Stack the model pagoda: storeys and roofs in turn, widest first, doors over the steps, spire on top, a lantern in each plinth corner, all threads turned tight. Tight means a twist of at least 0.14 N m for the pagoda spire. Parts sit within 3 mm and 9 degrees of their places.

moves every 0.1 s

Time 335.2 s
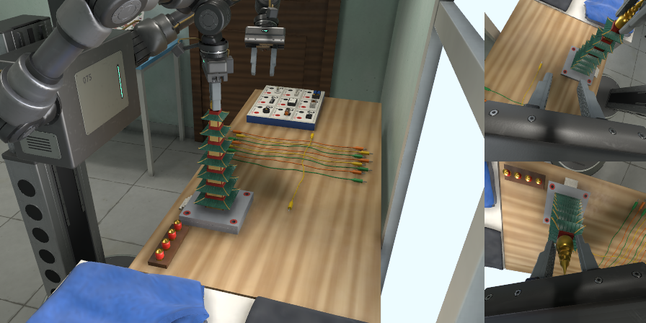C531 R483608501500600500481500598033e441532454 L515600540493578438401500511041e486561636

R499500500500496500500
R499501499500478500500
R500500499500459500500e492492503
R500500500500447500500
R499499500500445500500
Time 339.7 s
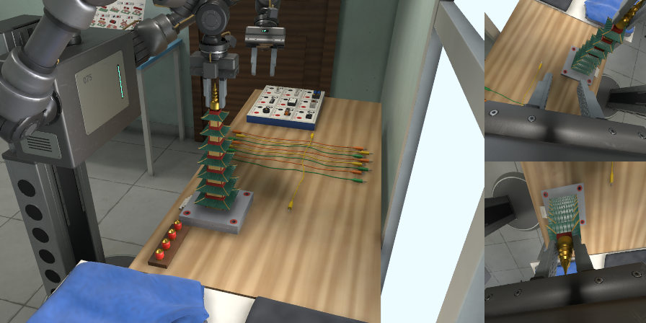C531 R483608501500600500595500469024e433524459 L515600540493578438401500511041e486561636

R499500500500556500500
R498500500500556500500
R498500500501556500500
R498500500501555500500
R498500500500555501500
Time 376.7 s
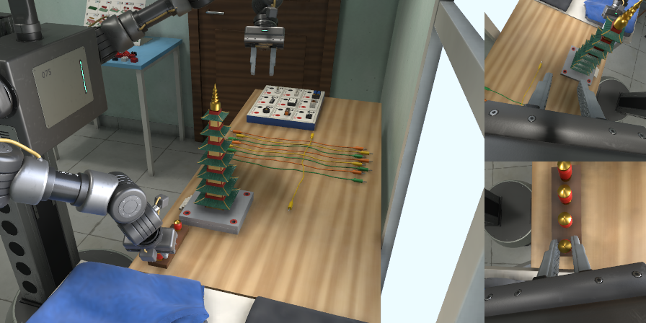C531 R450685450504587550600500493020e397591395 L514600540493578438401500511041e466556620

R500487500
R502475502
R510472507500499500500
R519479514
R531488523500499500500
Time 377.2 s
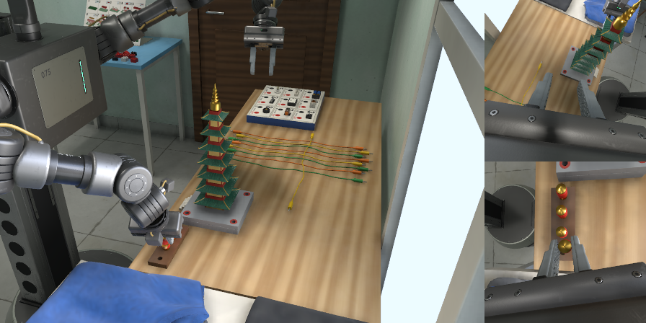C531 R455675454503587550600500494020e399586397 L514600540493578438401500511041e466556620

R541496528500499500500
R544500531500498500500
R545500532
R545501532500499499500
R545501532500499499500
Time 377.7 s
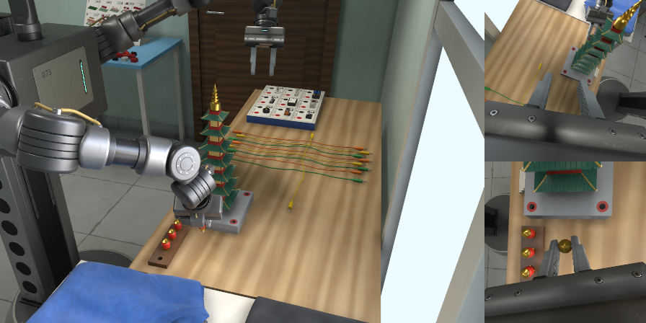C531 R478675469501587550600500497020e418587414 L514600540493578438401500511041e466556620

R544501531500498499500
R541500529
R533500523
R523500516500499500500
R512500508
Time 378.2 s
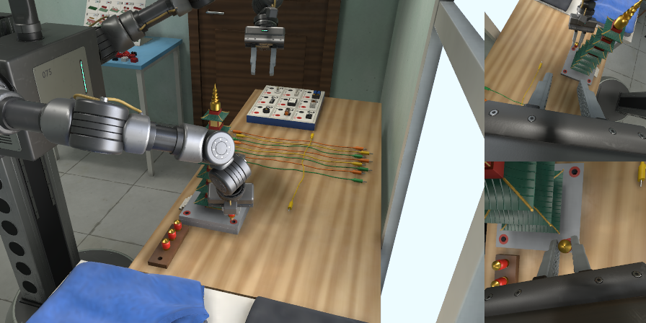C531 R495675481500586550600500499020e431591436 L514600540493578438401500511041e466556620

hold
hold
hold
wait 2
R499500499
hold
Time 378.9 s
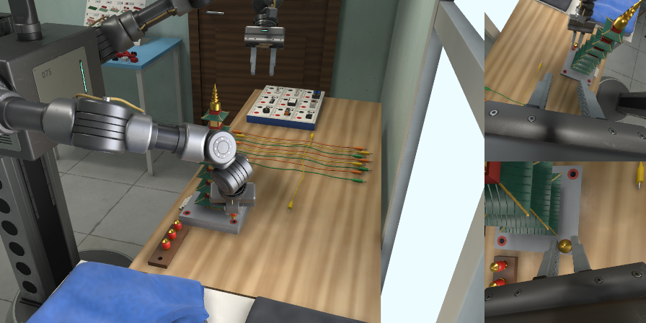C531 R495675481500587550600500499020e432592438 L514600540493578438401500511041e466556620

hold
hold
hold
R501501500
R501503500
R501505500
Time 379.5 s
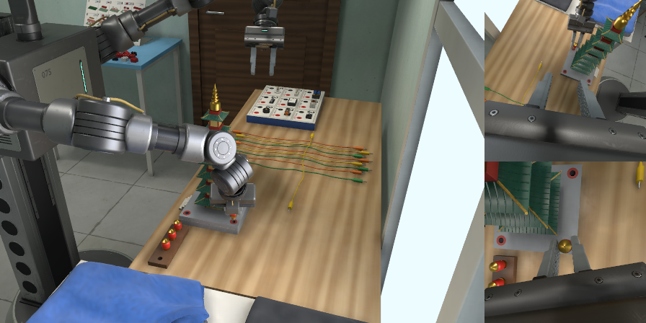C531 R495676481500587550600500499020e432592438 L514600540493578438401500511041e466556620

R500506500
R500506500
R500506500
R500507500
R499507500
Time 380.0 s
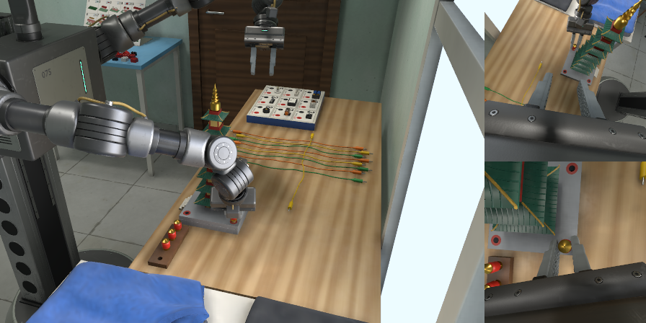C531 R495679481500586550600500499020e433594438 L514600540493578438401500511041e466556620

R499506500
R500505500
hold
hold
hold
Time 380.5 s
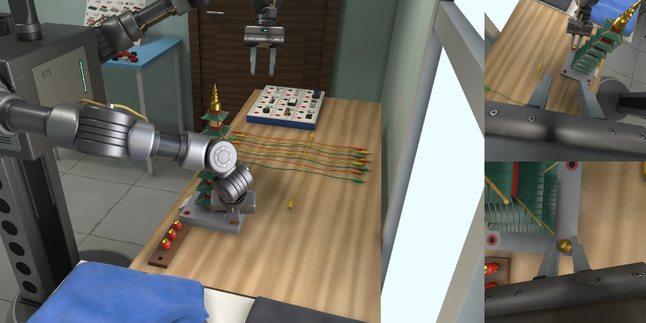C531 R495681481500586550600500499020e433596439 L514600540493578438401500511041e466556620

R500501500500501500513
hold
hold
hold
R499497499 L498500499500500500492
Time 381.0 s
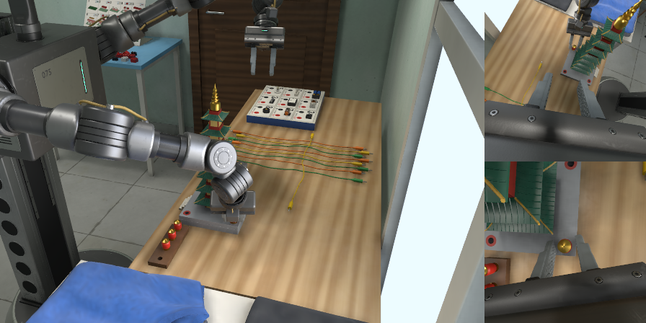C531 R495681481501586550600500498033e433596438 L514600540493578438401500511041e466556620

R499486494 L487500495500498500500
R499473486 L474500490501495500500
R497465475500505500500 L460500486501493500500
R494464467500511500500 L452500482501492500500
R491468462500517500500 L449500480501491500500
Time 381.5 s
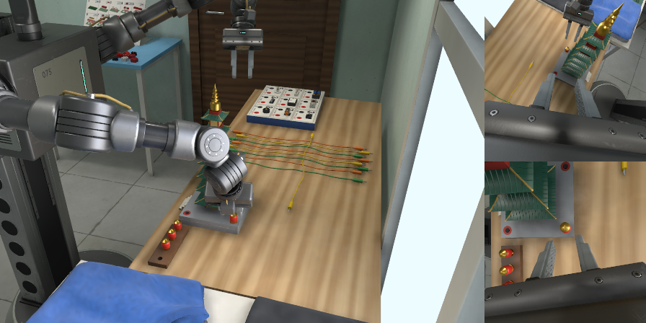C531 R494667471506587550599500488033e428587430 L498601534500579439400500500033e464559628

R490472460500519500500 L449501478501491500500
R490475460500519500500 L450505477501491500500
R491477463500518500500 L452509476501492501500
R493481470500515500500 L454513473500492501500e503492481
R494487478500511500500 L457517470500493501500
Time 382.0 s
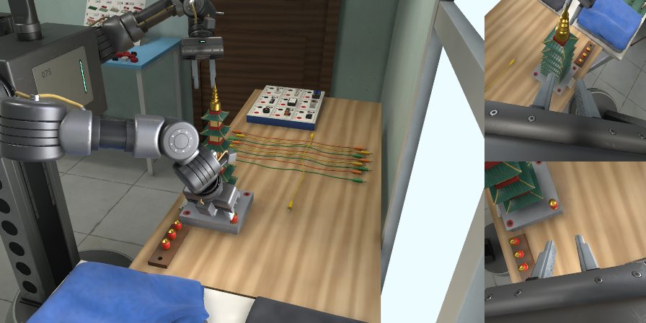C531 R489656453521587545591500459033e413580411 L473605521509580440401500485033e465557625

R497493489500506500500 L462523468500494500500
L467527466500495500500
L473531465499496500500
R500501500 L477535463499497500500
L483539463499498500500
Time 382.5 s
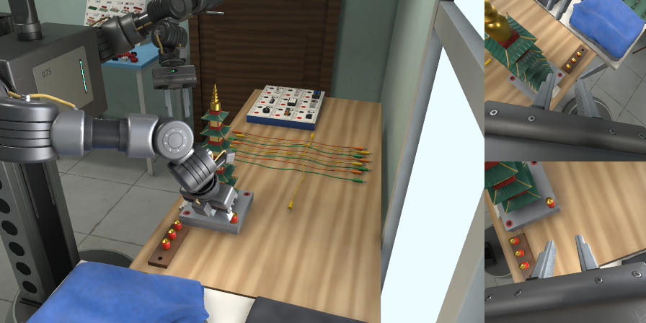C531 R489655451523587544590500456033e411579409 L458620504514579441403500478033e469558605

L487540462499499500500e509520454
R500500500 L493541463498500500500e508526459
L496541464498501500500
L498543465498501499500
L498543465498501499500
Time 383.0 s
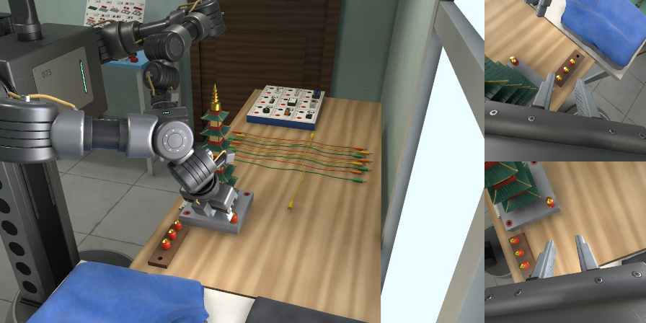C531 R489655451522587545590500456033e411579409 L455641485514578439402500478033e473572583

L498542464498501499500
L498542464498501499500
L498542465498501499500
L499543465498501499500
L499542465498501500500e493537473
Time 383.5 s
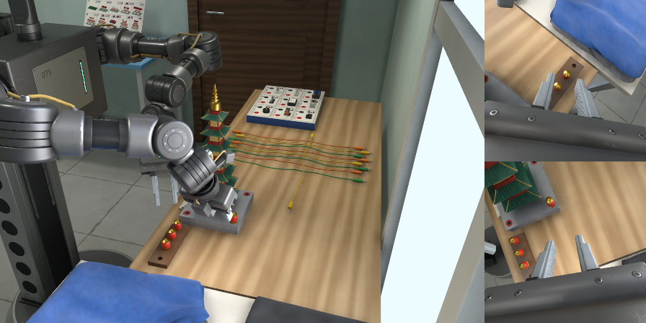C531 R488655451522587545590500456033e411579409 L453663467513576436402500480033e472592566

L499539468498501500500e492532476
L500530475498501499500
L500523482
L501510490
L500504497499500500500
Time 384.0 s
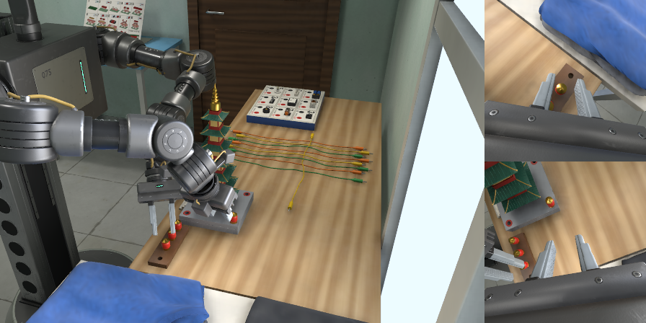C531 R489655451522587545590500456033e411579409 L453675456513575435402500481033e468604557

hold
hold
hold
L501511501
L501522501
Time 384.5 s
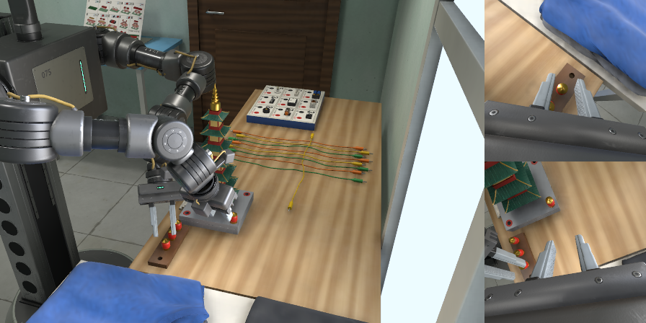C531 R488655451522587545590500456033e411579409 L453676457513574434402500481033e468605557

L501526501
L500521500
L500512500
hold
L500500500
L500500500500500500467
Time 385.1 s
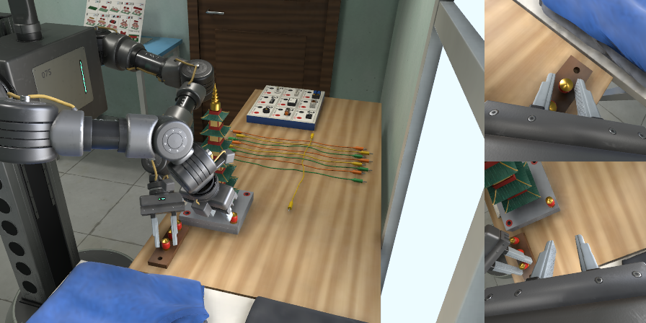C531 R488655451522587545590500456033e411579409 L453685457513574434402500481033e467611557

hold
hold
hold
hold
hold
L500487500
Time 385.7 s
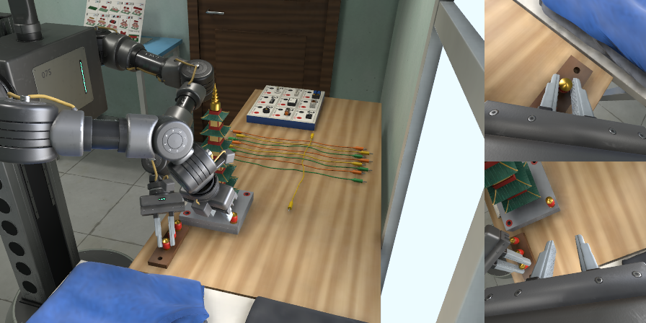C531 R488655451522587545590500456033e411579409 L453685457513574434402500481020e467611557

L499474502
L494468511500503500500
L489473521500507500500
L484479535500511500500
L482485545501513500500
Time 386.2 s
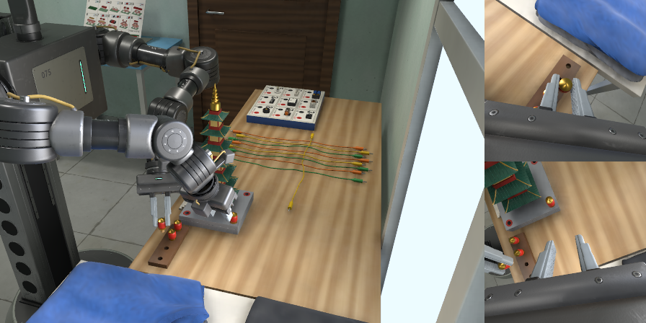C531 R488655451522587545590500456033e411579409 L450673462509574433401500487020e471602565

L485489553500514500500e515487549
L490493555500513501500
L497495556500511501500
L503498555500510501500
L509499554499509500500
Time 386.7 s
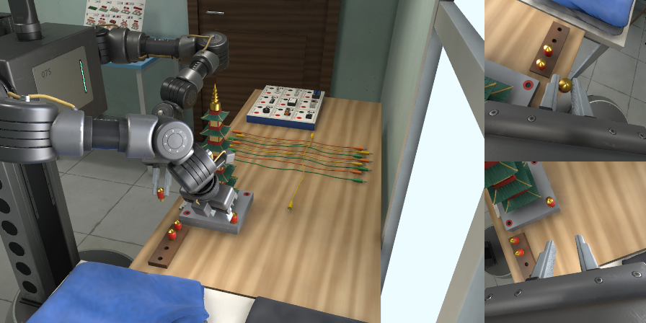C531 R488655451522587545590500456033e411579408 L446668489495574433400500508020e478599592

L515501553499509500500
L521502552500509500500
L527502549500509501500e492496556
L533502543500508500500e491493547
L540502537500508500500
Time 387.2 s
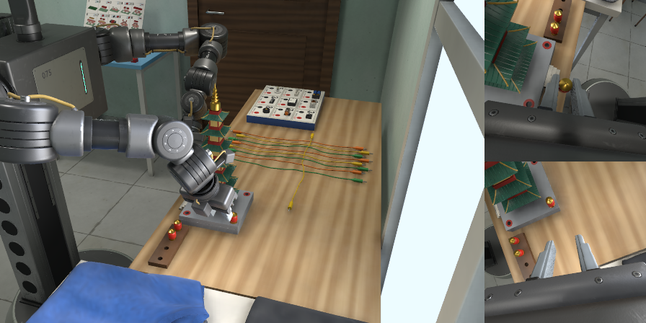C531 R488655451522587545590500456033e411580409 L457669517484573434403500524020e475598622

L546500528501507500500
L550500519501507500500
L553498510501507500500
L553499502501508500500
L553500494501509499500
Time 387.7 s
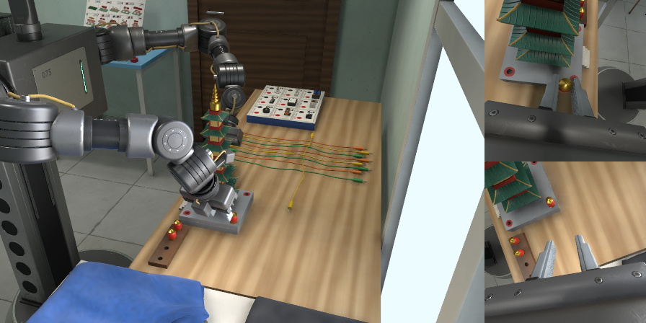C531 R488655451522587545590500456033e411580409 L483669525475574437407500537020e474595623

L551503488501509499500
L543508478501508499500
L534513471500507499500
L522515471500506500500
L512513477500504500500
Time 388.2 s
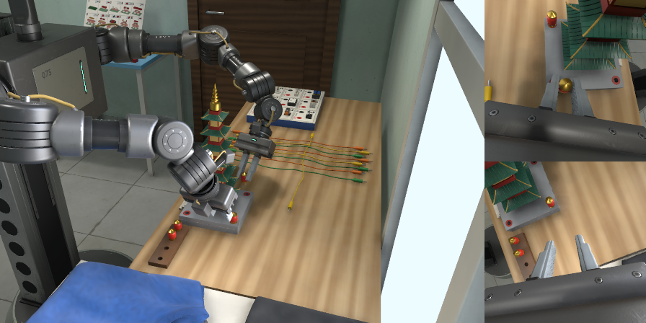C531 R489655451522587545590500456033e411579409 L503673515466574442414500550020e478597596

L504507487
hold
hold
hold
hold
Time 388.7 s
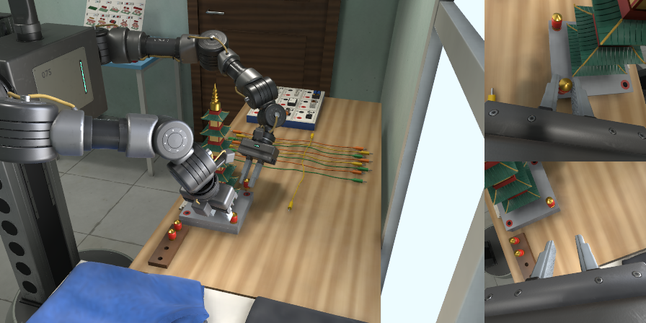C531 R488655451522587545590500456033e411579409 L504675511466574443414500551020e477598591

L500502500
L500504500
L500505501
L500505500
L500506500
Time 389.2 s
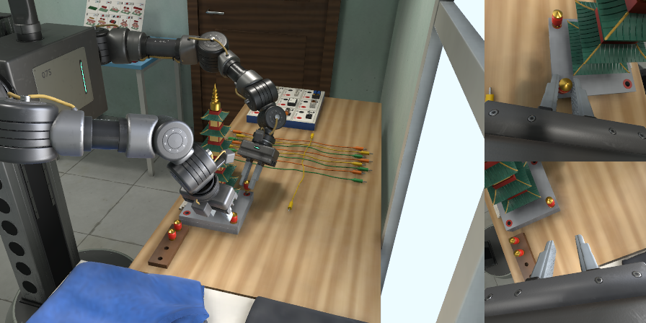C531 R488655451522587545590500456033e411580409 L504676512465574443414500551020e477599591

L499507500
L499507500
L500507500
L500506500
L500504500
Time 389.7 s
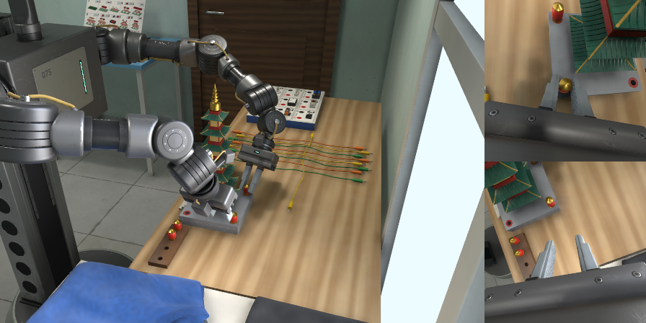C531 R488655451522587545590500456033e411580409 L504680511465574443414500551020e477602590

hold
hold
L500500500500500500513
hold
hold
hold
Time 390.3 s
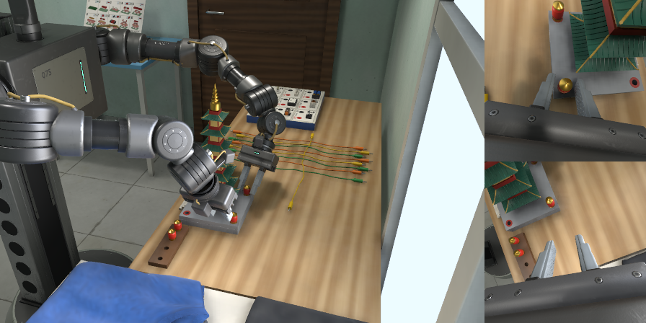C531 R488655451522587545590500456033e411580409 L504681511465574443414500551033e477602590

R498499499 L500498501
R489495492 L503488505
R477491483 L505477510500499500500
R465487475 L504471517501497499500
R457484470 L500472523501494499500
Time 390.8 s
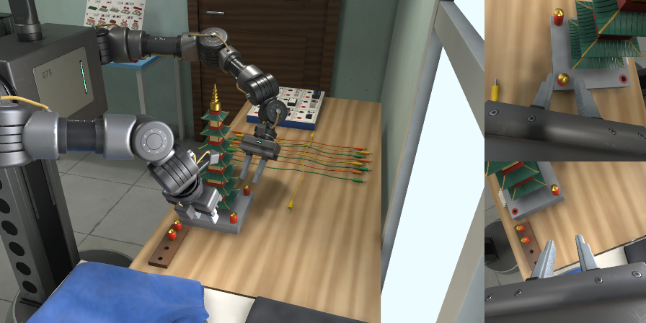C531 R478651443523587545590499456033e403577402 L505672516468575442413500549033e478597594

R456483469e456488472 L491479531503489499500
R458484470500500501500e457488476 L481486534504484499500
R466487477 L466492529504483498500
R476492483 L455496519504484498500e489494552
R487496490 L448500508504486499500
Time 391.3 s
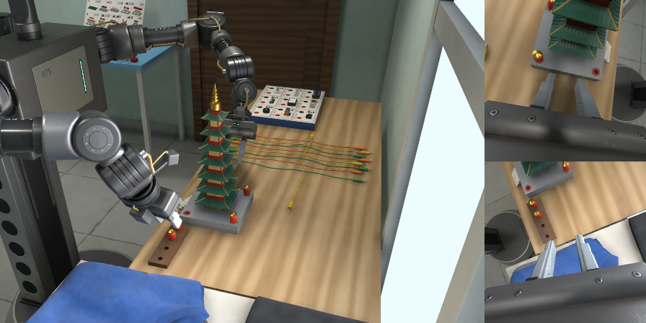C531 R461645431523587544589500455033e384573391 L491666530486579441403501524033e474591623

L447501499503488500500
L447502491503490500500
L448502485503491500500
L449502478503492500500
L452502472503492501500e510496461
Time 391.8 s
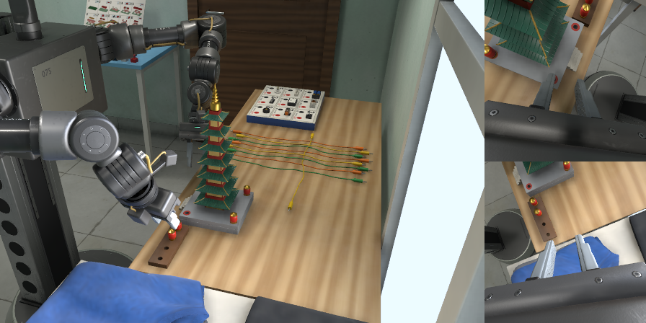C531 R461645431522587544590500456033e383573391 L465667523497582444400501507033e475591623

L458501466502493501500e509493447
L463502461502493500500
L469503457503492500500
L476501451502492500500
R499500500 L487502448502493500500
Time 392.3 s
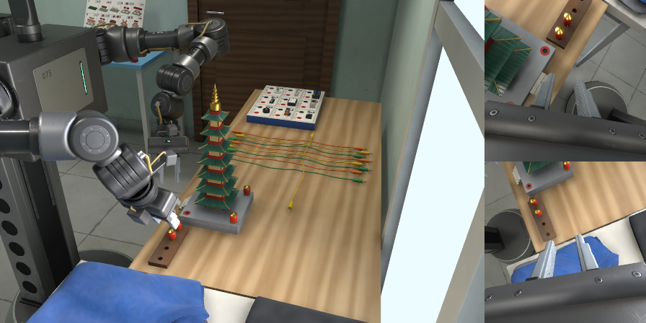C531 R461645431522587545590500455033e383574391 L448669501504585447400500493033e477588591

L498501447502494500500
L510501448501494500500
L516502449501495500500e489501457
L517507451501495500500e487504457
L515512454501495500500
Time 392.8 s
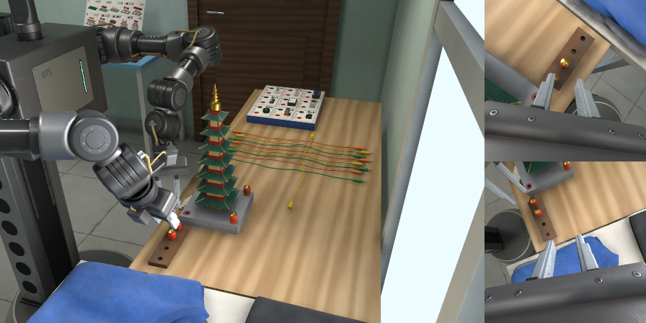C531 R461645431522587544590500456033e383573391 L454671475508586450401500484033e471589565

L509515465501496500500
L505513476500497500500
L503508489
hold
L500500501500500500500
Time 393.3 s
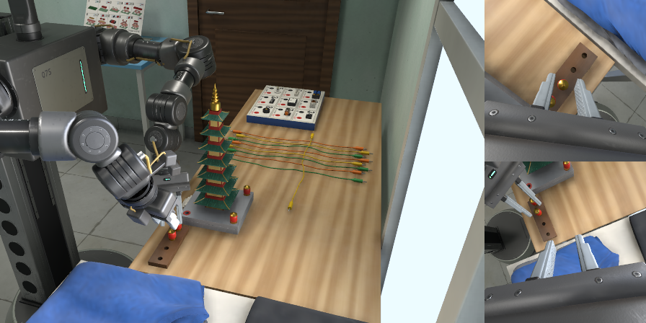C531 R461645431522587545590500456033e383573391 L456675467510586451402500480033e467593555

hold
hold
L500511500
L500521500
L500526500
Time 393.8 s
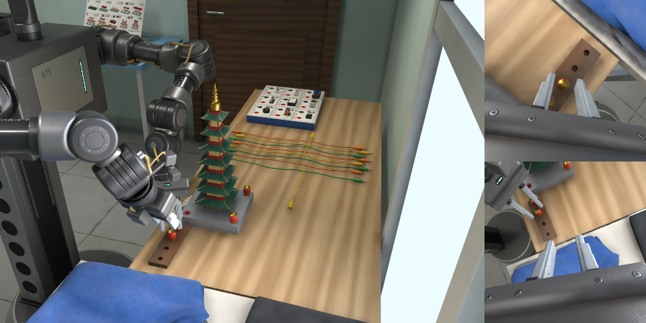C531 R461645431522587545590500455033e383573391 L455679467510587451402500480033e467596555

L501521500
L500513500
hold
hold
L500499501500500500467
hold
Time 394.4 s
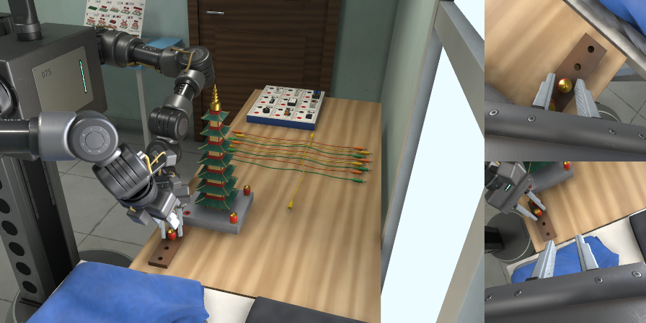C531 R461645431522587545590500455033e383573391 L455685466510587451402500480033e467601555

hold
hold
hold
hold
L500487500
L500474501
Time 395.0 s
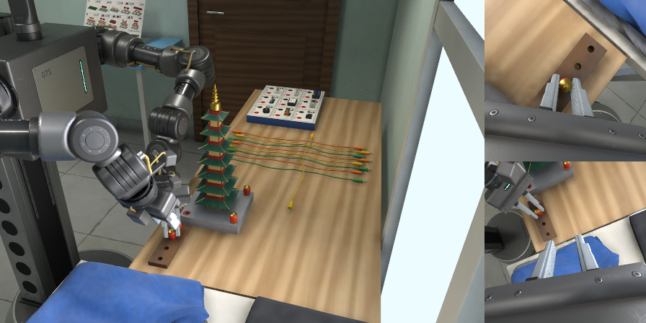C531 R461645431522587545590500455033e383573391 L455684467510587451402500480020e467600555

L499465504500499500500
L497466511499498500500
L494476525498495499500
L492488541497492499500e511488527
L492497551497491499500e512493533
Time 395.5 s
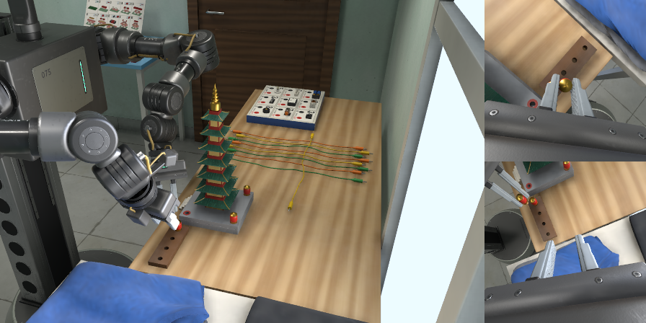C531 R461645431522587545590500456033e383573391 L453670476514585449404500474020e470590563

L496501554497492499500e512496536
L505504554
L514505553500498500500
L523507550502501501500
L528508547502503501500
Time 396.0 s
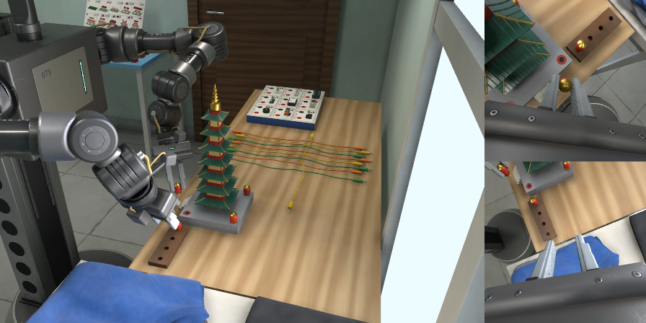C531 R461645431522587545590500455033e383573391 L456671500519584448406500467020e477590586

L531508545503505501500
L530507540503506501500
L527505531503505501500e498500538
L519504521502503501500
L511502510
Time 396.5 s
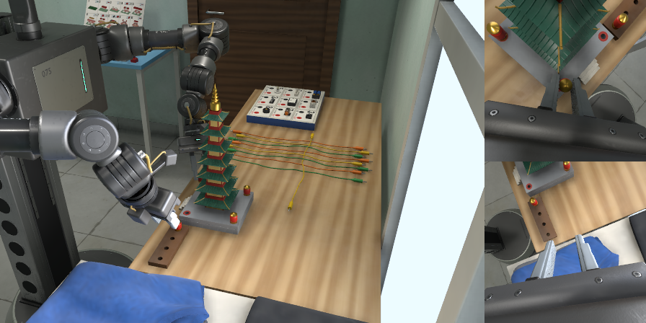C531 R461644431522587544590500456033e383573390 L471675520513586451403500475020e477592610

hold
L500500500
hold
hold
L500501500500501500500
L500503499
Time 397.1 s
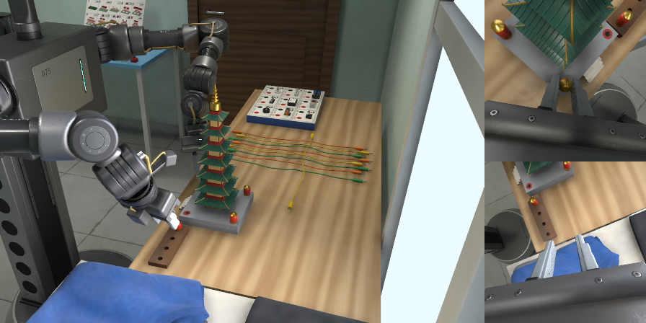C531 R461645431522587545590500455033e383573390 L472675521512587451403500476020e477593611

L500505500
L499506500
L499506500
L500506500
L500506500
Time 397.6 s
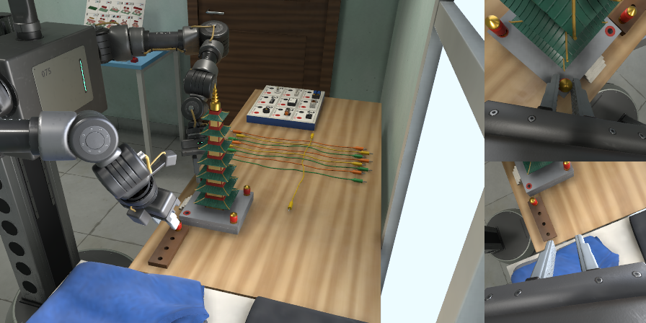C531 R461645431522587545590500456033e383573390 L472678521512587451403500476020e477595611

L500508500
L500507500
L500505500
hold
hold
hold
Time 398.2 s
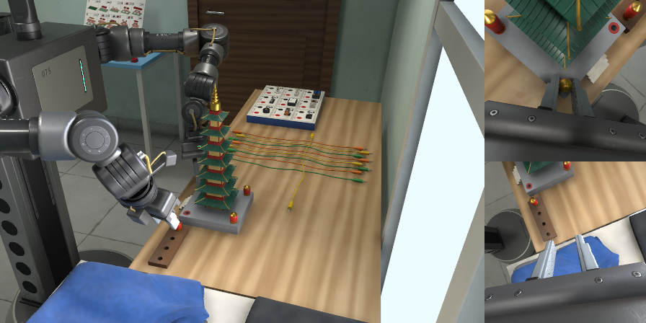C531 R461645431522587545590500456033e383573390 L472681521512586451403500476020e477597611

L500500500500500500513
hold
hold
L500500500
R500501502 L500499501
